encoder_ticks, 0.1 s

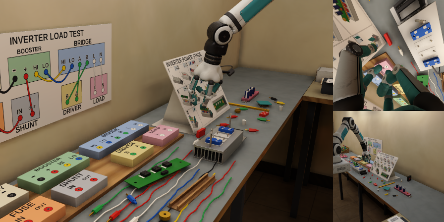R joints -38 44 88 -10 39 -48, 582 369 144, 19 1 -98, -5 100 0, 53, tips 0 -55 147, -20 7 93, 14 20 147, -14 20 146, -24 -7 147. Torso joints 745. Base. Camera 99 1610 523, 43 -85 -30, -89 -46 5
1620,2551,3055,1935,2490,1504,53,0,-55,147,-20,7,93,14,20,147,-14,20,146,-24,-7,147,745,0,0,2048

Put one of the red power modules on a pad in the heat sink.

1619,2603,3062,1889,2434,1622,53,0,-55,147,-20,7,93,15,21,147,-14,20,146,-23,-7,146,745,0,0,2048
